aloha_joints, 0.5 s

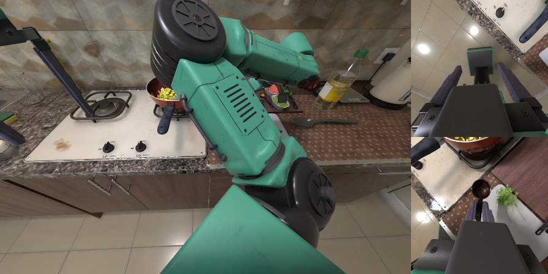R joints 126 -6 89 130 82 95 64, 327 -454 145, 53 14 -84, -5 -98 -19, 12. L joints 147 8 -102 74 145 -104 66, 391 -15 310, 0 0 -100, 0 -100 0, 80. Torso joints 687. Camera 106 -59 452, 45 -49 -75, -73 -68 0
[2.564, 0.138, -1.780, 1.284, 2.531, -1.807, 1.159, 1.00, 2.194, -0.108, 1.551, 2.264, 1.432, 1.666, 1.124, 0.15, 0.687]

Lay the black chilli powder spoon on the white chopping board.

[2.563, 0.138, -1.780, 1.284, 2.530, -1.808, 1.158, 1.00, 2.196, 0.076, 1.537, 2.272, 1.340, 1.585, 0.257, 0.10, 0.687]
